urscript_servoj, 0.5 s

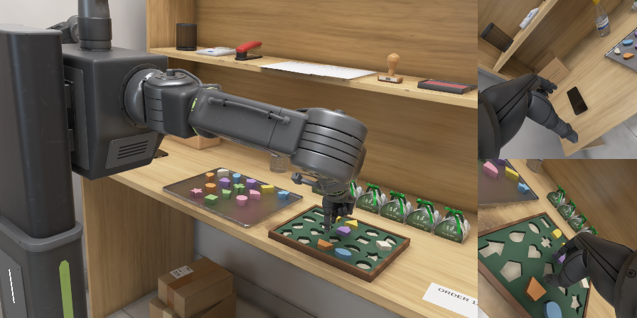R joints 94 89 -122 118 55 -33 34, 432 -369 62, -1 0 -100, 98 21 -1, 22, tips 13 15 105, 13 63 105, 5 36 62, -8 34 55, -18 33 49. L joints -59 71 84 131 84 -80 23, 360 413 282, 0 0 -100, -100 0 0, 81, tips 13 10 103, 18 -89 104, 3 -90 105, -11 -90 102, -24 -88 86. Torso joints 666. Base. Camera -454 -818 552, 72 61 -33, 66 -75 5
servoj([1.6477, 1.5531, -2.1214, 2.0591, 0.9592, -0.5765, 0.5963]) # right
rq_move(185) # right
set_thumb([0.013, 0.015, 0.105]) # right
set_index([0.013, 0.063, 0.105]) # right
set_middle([0.005, 0.036, 0.062]) # right
set_ring([-0.008, 0.034, 0.055]) # right
set_little([-0.018, 0.033, 0.049]) # right
servoj([-1.0256, 1.2433, 1.4605, 2.2884, 1.4595, -1.3959, 0.3981]) # left
rq_move(0) # left
set_thumb([0.013, 0.010, 0.103]) # left
set_index([0.018, -0.089, 0.104]) # left
set_middle([0.003, -0.090, 0.105]) # left
set_ring([-0.011, -0.090, 0.102]) # left
set_little([-0.024, -0.088, 0.086]) # left
set_torso([0.666])
set_base([0.000, 0.000, 0.0000])

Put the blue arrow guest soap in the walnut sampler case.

servoj([1.5437, 1.0281, -1.9910, 1.9305, 0.7849, -0.7314, 1.0494]) # right
set_index([0.013, 0.064, 0.106]) # right
set_little([-0.018, 0.033, 0.050]) # right
servoj([-1.0251, 1.2416, 1.4611, 2.2889, 1.4607, -1.3963, 0.3970]) # left
set_base([0.000, 0.000, -0.0001])
